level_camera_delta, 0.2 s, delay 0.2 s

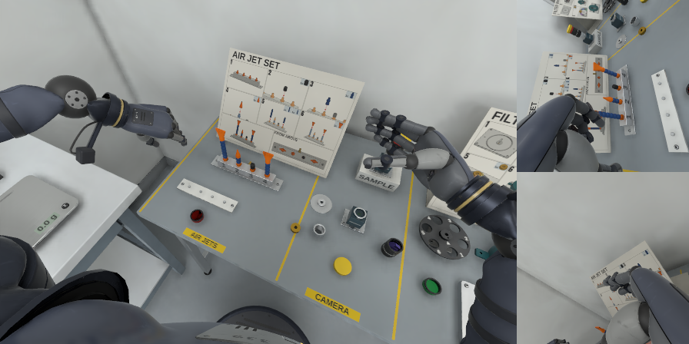R 186 276 269, -94 3 35, 35 6 94, 96, tips 15 -12 123, 21 106 124, 4 106 125, -13 107 122, -28 104 102. L -228 449 417, -2 93 37, -100 0 -4, 36, tips 15 -12 125, 15 -82 126, 6 -44 74, -9 -41 66, -21 -39 60. Base. Head 16 54. Camera 1501, 0 81 59, 100 0 0

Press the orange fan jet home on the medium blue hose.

done
